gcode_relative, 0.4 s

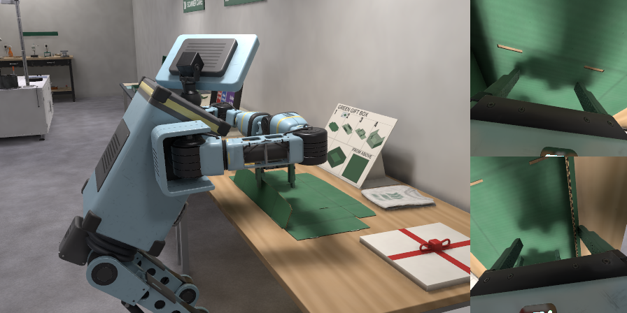R 431 2 874, 4 1 -100, -100 1 -4, 110. L 489 97 816, 1 -21 -98, 100 2 0, 110. Base. Camera -183 -1409 1404, 30 91 -27, 95 -32 -1

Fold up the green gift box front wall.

T1 G91 G1 X-1.2 Y0.1 Z0.4
T2 G91 G1 X0.0 Y0.0 Z0.0 A0.0 B0.0 C0.0 S110.0
